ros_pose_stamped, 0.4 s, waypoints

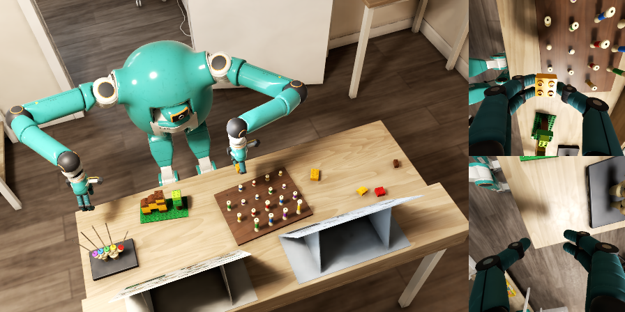R 431 -369 914, 0 -1 -100, 99 -15 1, 52, tips 0 -35 145, 12 34 146, -12 34 146. L 447 207 918, -2 -1 -100, 100 5 -2, 25, tips 0 20 144, 12 -22 146, -12 -22 146. Base. Camera 1485 24 2362, -60 10 -79, 24 97 -6
right_pose: {position: {x: 0.4310, y: -0.3692, z: 0.9136}, orientation: {x: 0.758, y: 0.652, z: 0.000, w: 0.004}}
right_gripper: {position: 0.0520}
right_thumb: {thumb_x: 0.0000, thumb_y: -0.0350, thumb_z: 0.1453}
right_index: {index_x: 0.0115, index_y: 0.0341, index_z: 0.1462}
right_middle: {middle_x: -0.0115, middle_y: 0.0340, middle_z: 0.1462}
left_pose: {position: {x: 0.4473, y: 0.2065, z: 0.9178}, orientation: {x: -0.689, y: -0.725, z: 0.008, w: 0.004}}
left_gripper: {position: 0.0251}
left_thumb: {thumb_x: 0.0000, thumb_y: 0.0198, thumb_z: 0.1438}
left_index: {index_x: 0.0115, index_y: -0.0224, index_z: 0.1457}
left_middle: {middle_x: -0.0115, middle_y: -0.0224, middle_z: 0.1458}
base: {forward: 0.0000, left: 0.0000, turn_left: 0.000}

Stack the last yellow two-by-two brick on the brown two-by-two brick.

right_pose: {position: {x: 0.4308, y: -0.3693, z: 0.9136}, orientation: {x: 0.758, y: 0.652, z: 0.000, w: 0.004}}
right_gripper: {position: 0.0525}
right_thumb: {thumb_x: 0.0000, thumb_y: -0.0356, thumb_z: 0.1454}
right_index: {index_x: 0.0115, index_y: 0.0342, index_z: 0.1461}
right_middle: {middle_x: -0.0115, middle_y: 0.0341, middle_z: 0.1461}
left_pose: {position: {x: 0.4523, y: 0.0579, z: 0.9262}, orientation: {x: -0.715, y: -0.699, z: 0.009, w: 0.004}}
left_gripper: {position: 0.0106}
left_thumb: {thumb_x: 0.0000, thumb_y: -0.0085, thumb_z: 0.1301}
left_index: {index_x: 0.0115, index_y: 0.0016, index_z: 0.1364}
left_middle: {middle_x: -0.0115, middle_y: 0.0017, middle_z: 0.1364}
base: {forward: 0.0002, left: 0.0001, turn_left: 0.000}
